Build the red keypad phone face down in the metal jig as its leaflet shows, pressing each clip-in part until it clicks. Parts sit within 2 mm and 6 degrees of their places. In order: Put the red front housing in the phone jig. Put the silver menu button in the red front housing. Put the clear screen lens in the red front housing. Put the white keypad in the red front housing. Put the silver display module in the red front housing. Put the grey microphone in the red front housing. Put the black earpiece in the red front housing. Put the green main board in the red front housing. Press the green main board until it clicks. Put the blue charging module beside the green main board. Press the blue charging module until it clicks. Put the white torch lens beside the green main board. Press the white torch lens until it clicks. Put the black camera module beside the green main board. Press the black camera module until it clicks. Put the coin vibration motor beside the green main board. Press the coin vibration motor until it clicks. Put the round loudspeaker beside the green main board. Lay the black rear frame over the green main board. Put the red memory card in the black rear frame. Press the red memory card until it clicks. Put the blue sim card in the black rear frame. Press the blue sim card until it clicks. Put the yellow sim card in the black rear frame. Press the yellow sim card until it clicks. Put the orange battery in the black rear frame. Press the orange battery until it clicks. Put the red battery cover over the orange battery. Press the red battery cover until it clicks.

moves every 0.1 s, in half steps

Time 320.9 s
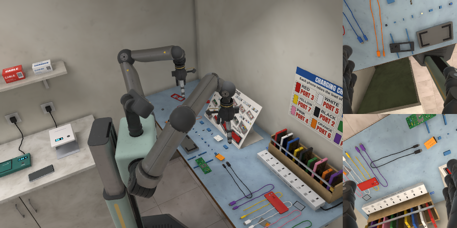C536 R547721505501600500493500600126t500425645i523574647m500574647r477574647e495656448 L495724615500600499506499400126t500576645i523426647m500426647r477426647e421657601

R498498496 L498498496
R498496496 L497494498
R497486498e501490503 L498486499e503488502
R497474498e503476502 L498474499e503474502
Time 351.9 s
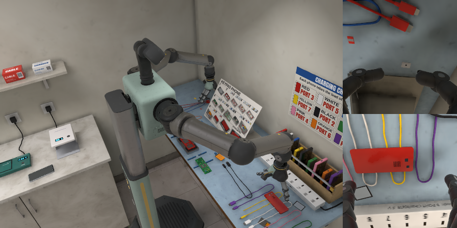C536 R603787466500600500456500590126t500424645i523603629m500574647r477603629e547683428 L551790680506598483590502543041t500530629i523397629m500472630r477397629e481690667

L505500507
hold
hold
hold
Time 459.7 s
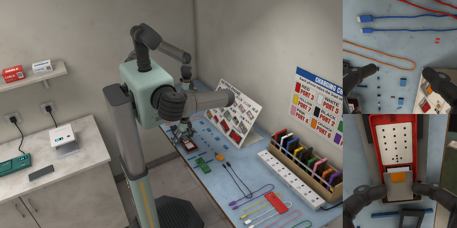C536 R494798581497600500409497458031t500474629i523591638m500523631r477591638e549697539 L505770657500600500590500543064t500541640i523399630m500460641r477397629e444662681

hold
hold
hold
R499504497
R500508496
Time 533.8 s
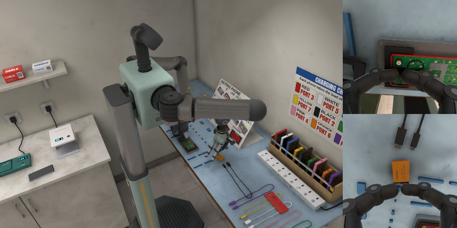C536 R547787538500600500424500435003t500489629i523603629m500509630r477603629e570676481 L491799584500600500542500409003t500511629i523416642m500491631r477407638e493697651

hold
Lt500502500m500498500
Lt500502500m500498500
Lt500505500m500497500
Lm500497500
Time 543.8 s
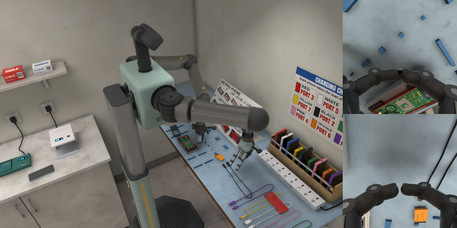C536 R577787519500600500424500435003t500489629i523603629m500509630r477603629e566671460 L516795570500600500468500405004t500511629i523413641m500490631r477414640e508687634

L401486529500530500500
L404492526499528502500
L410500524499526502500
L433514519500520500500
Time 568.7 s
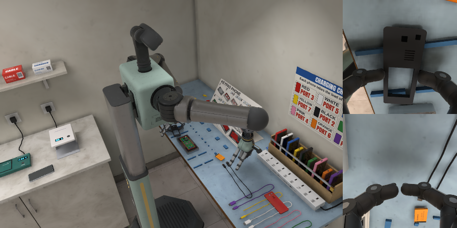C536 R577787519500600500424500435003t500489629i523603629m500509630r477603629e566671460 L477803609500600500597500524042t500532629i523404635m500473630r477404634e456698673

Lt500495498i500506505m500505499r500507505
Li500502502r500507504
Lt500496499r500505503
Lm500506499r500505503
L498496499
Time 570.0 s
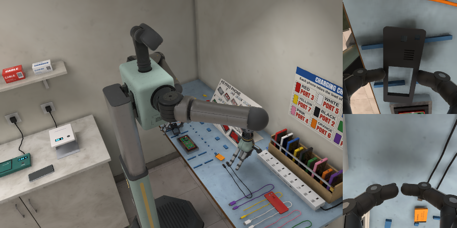C536 R577787519500600500424500435003t500489629i523603629m500509630r477603629e566671460 L477798609500600500597500524040t500531629i523411640m500473631r477420644e456696674

hold
L506490485500498500500i500505503r500502501
L516482466500494500500i500506503
L531482442500492500500
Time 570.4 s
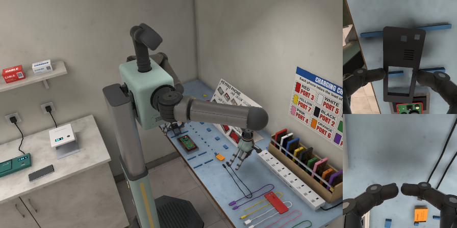C536 R577787519500600500424500435003t500489629i523603629m500509630r477603629e566671460 L479795604500600500596500527040t500531629i523416643m500473631r477422645e462697672

L540486426502490501500e621502440
L545488415502486501500i500504502e641486419
L546492409501486503500e633480408
L544498413501486503500e613478404
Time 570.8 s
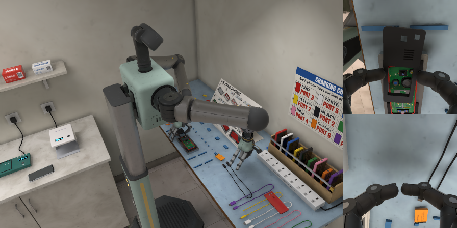C536 R578787519500600500424500435003t500489629i523603629m500509630r477603629e566671460 L489794585498600500593502536040t500531629i523420644m500473631r477422645e489696656

L541502420502486501500e586488412
L529510441500490500500e545508438
L519514460499494502500e520516463
L508510481e507512483
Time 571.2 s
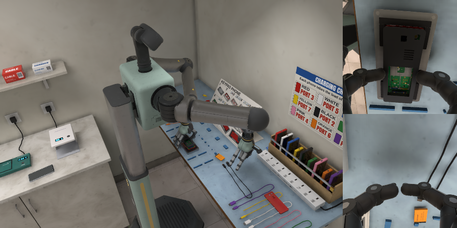C536 R577787519500600500424500435003t500489629i523603629m500509630r477603629e566671460 L496796573496600501590503543040t500531629i523421645m500473631r477422645e502696640

L500504496498498499500e502500496
Le499498502
hold
hold
hold
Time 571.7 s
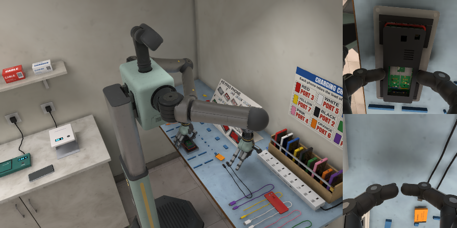C536 R577787519500600500424500435003t500489629i523603629m500509630r477603629e566671460 L496796572497600500590503543040t500531629i523421645m500473631r477422645e502696640

hold
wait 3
L499504502
L499510502
L499512502
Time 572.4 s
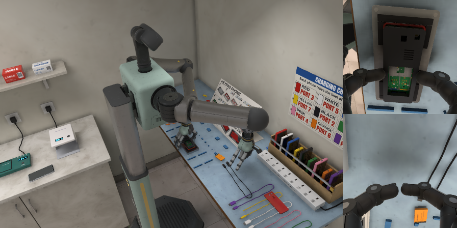C536 R577787519500600500424500435003t500489629i523603629m500509630r477603629e566671460 L496797573497600500590503543040t500531629i523421645m500473631r477422645e502697640

L497510501
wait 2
Lt500497499i500501500m500506498
L497500501t500499500m500502500
Lt500501500i500499500m500499500
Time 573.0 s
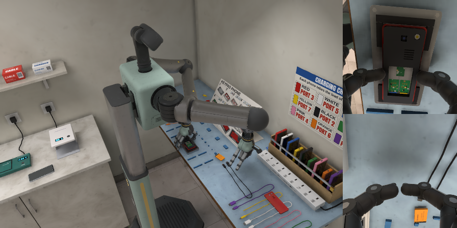C536 R577787519500600500424500435003t500489629i523603629m500509630r477603629e566671460 L496799573497600500590503543041t500531629i523421645m500473631r477422645e501698640

Li500499500
Lt500502500m500498500
Lm500498500
Lt500504500m500496500
Lt500504502m500496501
L497498501t500500499i500477484m500502500r500475484
L497490501t500495500m500507500
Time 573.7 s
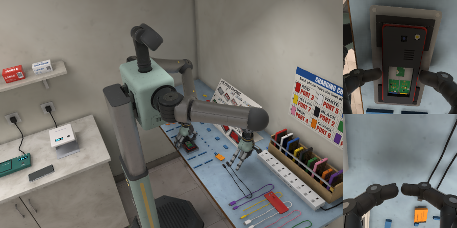C536 R577787519500600500424500435003t500489629i523603629m500509630r477603629e566671460 L496799573497600500590503543048t500535630i523417643m500469631r477418643e501698640

L495482504501500498500t500491499i500480486m500511500
L492478516500500496500t500489500m500511500
L488480523498500495500t500490500m500505500
L489488517t500496500m500504500
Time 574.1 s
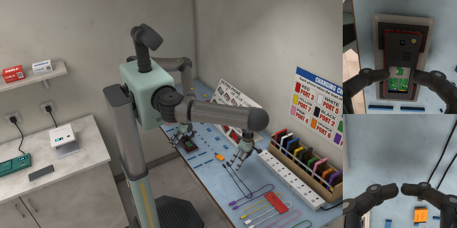C536 R578787519500600500424500435003t500489629i523603629m500509630r477603629e566671460 L495795575500600500590500543027t500525629i523397629m500480631r477398630e500695643

Lt500498500
Lt500498499
Lt500497499
Lt500500499m500502499
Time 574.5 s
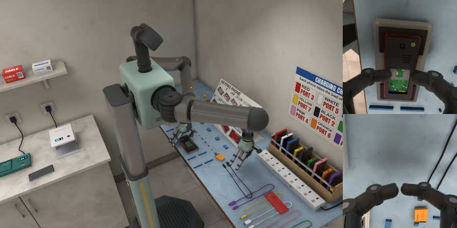C536 R578787519500600500424500435003t500489629i523603629m500509630r477603629e566671460 L494794576500600500590500543023t500522629i523397629m500482631r477398630e500695644

Lt500498498i500503503m500506497r500502501
L497500501t500498500i500501500m500500499r500500499
L499510502m500498500r500499499
L498518504501500498500i500499499
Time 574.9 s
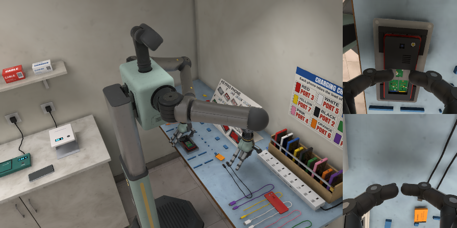C536 R577787519500600500424500435003t500489629i523603629m500509630r477603629e566671460 L495795576500600500590500543019t500520629i523400632m500484630r477399630e499695644

L496516503i500496496m500498501
L496510498i500496496
L498508499i500496496
L497508501i500498498
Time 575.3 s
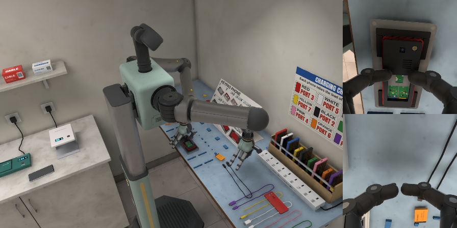C536 R577787519500600500424500435003t500489629i523603629m500509630r477603629e566671460 L494798576500600500590500543020t500520629i523400632m500482630r477397629e499697644

hold
L497506501
Li500497497
Lt500498500i500498498m500503500r500502502
L497502501t500496499i500501501m500506498r500506505
L497486501i500504503m500507498
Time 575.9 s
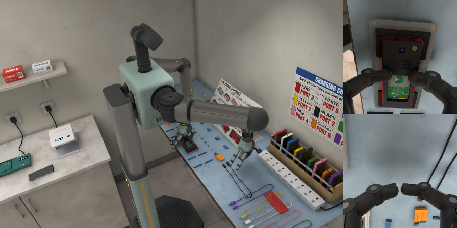C536 R577787519500600500424500435003t500489629i523603629m500509630r477603629e566671460 L494798576501600500590499543018t500519628i523402633m500483629r477399630e499698644

L497470501t500496499i500506504r500506505
L497474501t500502501i500495496m500496502r500496496
Li500492493
hold
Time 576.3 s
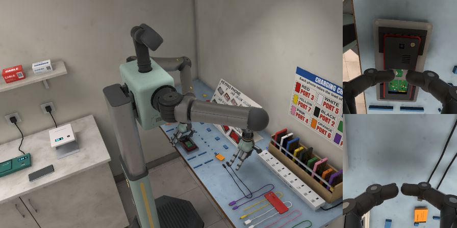C536 R577787519500600500424500435003t500489629i523603629m500509630r477603629e566671460 L494794576500600500590500543016t500518628i523400632m500484629r477400631e500695644

hold
hold
L499498527t500497500m500503500
L499498556t500496499i500497497m500504499r500501501
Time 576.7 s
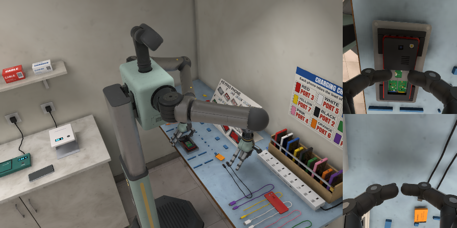C536 R578787519500600500424500435003t500489629i523603629m500509630r477603629e566671460 L495794578500600500590500543019t500519629i523401633m500483630r477398629e498695646

L498500585t500498500i500496496m500501500r500499500
L500500606m500501500
L505500614t500496498i500497498m500506497r500503503e412460584
L509500614t500500501i500496496m500500501r500501501e413460569
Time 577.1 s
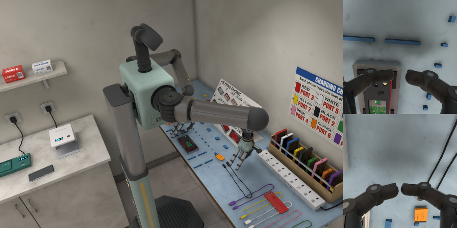C536 R577787519500600500424500435003t500489629i523603629m500509630r477603629e566671460 L496794600501600500590499543013t500516628i523402633m500486629r477397629e482688664

L515500617t500499499m500503499r500501501e412464559
L518500614t500501501i500497497m500498502r500499499e421466546
L527502614e432474534
L534502611e449478523
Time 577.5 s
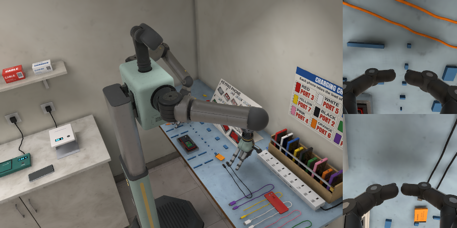C536 R577787519500600500424500435003t500489629i523603629m500509630r477603629e566671460 L501795626501600500590499543011t500516628i523398629m500487630r477398630e464680675

L540502608
L545502606
L553504601
L558504599
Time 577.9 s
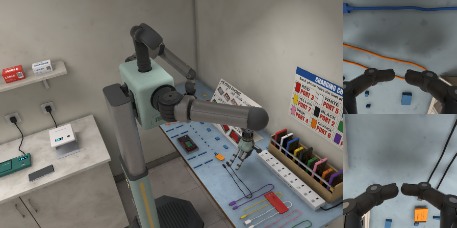C536 R577787519500600500424500435003t500489629i523603629m500509630r477603629e566671460 L511796649501600500590499543012t500516629i523397629m500486630r477398629e459678677

L560504596503500499500
L560506591
L549510574
L533512552
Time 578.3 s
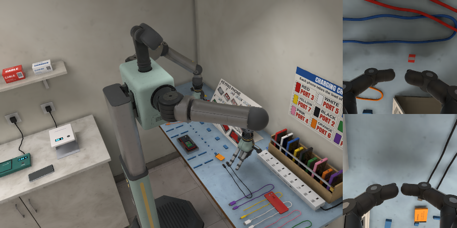C536 R577787519500600500424500435003t500489629i523603629m500509630r477603629e566671460 L524798669501600500590499543012t500516629i523397629m500486630r477398629e465679675

L516508525
hold
hold
hold
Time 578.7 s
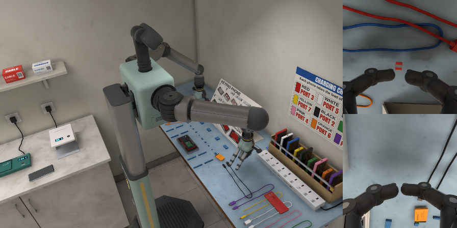C536 R577787519500600500424500435003t500489629i523603629m500509630r477603629e566671460 L527799672501600500590499543012t500516629i523397629m500486630r477398629e467680674

hold
hold
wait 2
L498498495
Le506496497
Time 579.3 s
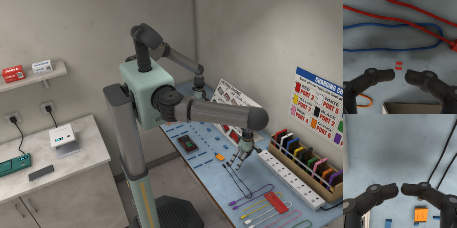C536 R577787519500600500424500435003t500489629i523603629m500509630r477603629e566671460 L527799672501600501590499543012t500516629i523397629m500486630r477398629e467680674

hold
hold
hold
L500516496500492500500
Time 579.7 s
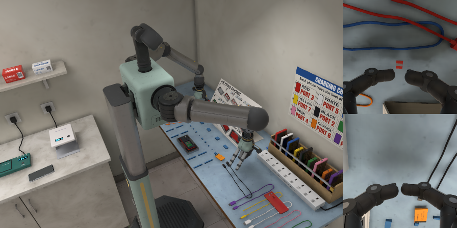C536 R577787519500600500424500435003t500489629i523603629m500509630r477603629e566671460 L527799671501600501590499543012t500516629i523397629m500486630r477398629e468679674

L502532492500486500500
L501530494500490500500
L499522497
hold
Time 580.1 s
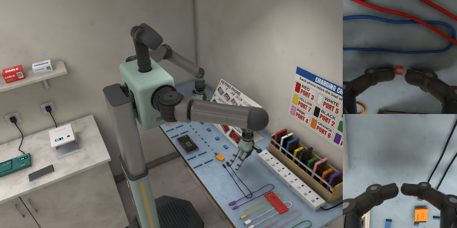C536 R577787519500600500424500435003t500489629i523603629m500509630r477603629e566671460 L527806671501600500587499549012t500516628i523397629m500486630r477397629e470684672

L496502498
hold
hold
Lt500497501m500502501
Lt500495501m500504501
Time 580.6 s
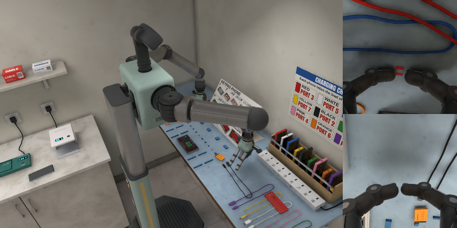C536 R577787519500600500424500435003t500489629i523603629m500509630r477603629e566671460 L527806670501600500587499549010t500515629i523397629m500487630r477397629e470684672

hold
Lt500496500m500504500
Lt500501500m500500501
Lt500500499i500502502m500503499r500503502
Li500505504r500506505
Lt500499499i500506505r500506505
